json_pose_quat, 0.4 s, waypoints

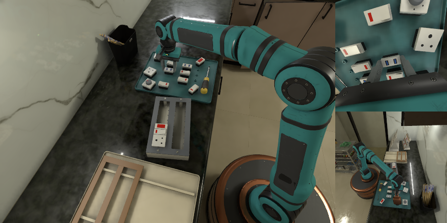R 567 -563 40, 0 0 -100, 98 -21 0, 49. Base. Camera 513 157 692, 6 -57 -82, -100 -6 -3
{"arm": {"position": [0.567, -0.563, 0.040], "rotation": [0.001, -0.777, -0.629, 0.002], "gripper": 0.049}, "base": [0.000, 0.000, 0.000]}

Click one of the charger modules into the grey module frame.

{"arm": {"position": [0.567, -0.557, 0.079], "rotation": [0.000, -0.775, -0.631, 0.002], "gripper": 0.039}, "base": [0.000, -0.001, 0.001]}
